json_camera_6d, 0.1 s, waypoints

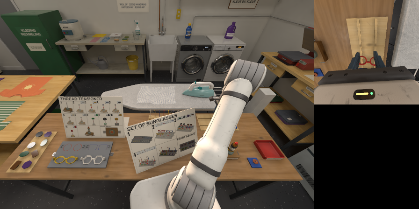R 439 68 895, -1 72 70, -5 -70 71, 40. Base. Head -14 44. Camera 1636, 0 -71 -70
{"arm": {"position": [0.439, 0.068, 0.895], "rotation": [-0.999, 0.022, -0.042, -0.046, -0.699, 0.714], "gripper": 0.040}, "base": [0.000, 0.000, 0.000], "head": [-0.244, 0.774]}

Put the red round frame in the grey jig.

{"arm": {"position": [0.503, 0.093, 0.925], "rotation": [-0.997, -0.058, 0.057, 0.081, -0.694, 0.715], "gripper": 0.040}, "base": [0.000, 0.000, 0.001], "head": [-0.244, 0.774]}
